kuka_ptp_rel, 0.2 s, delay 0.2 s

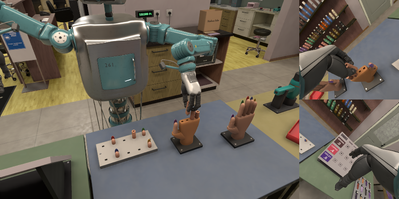R joints 43 126 -22 123 113 -53 19, 375 -425 1157, 0 0 -100, 100 0 0, 96, tips 15 -12 123, 21 106 124, 4 106 125. L joints 88 43 -74 106 53 -83 62, 566 183 1013, 0 0 -100, -100 -2 0, 11, tips 15 -32 124, 22 -58 126, 4 -58 125. Torso joints 290. Base. Camera 1043 -162 1431, -78 30 -56, 36 93 -1

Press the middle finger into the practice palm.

L: PTP_REL {A1 -0.13, A2 0.13, A3 -0.04, A4 0.06, A5 -0.09, A6 0.14, A7 0.00}
L: GRIP(0.0)
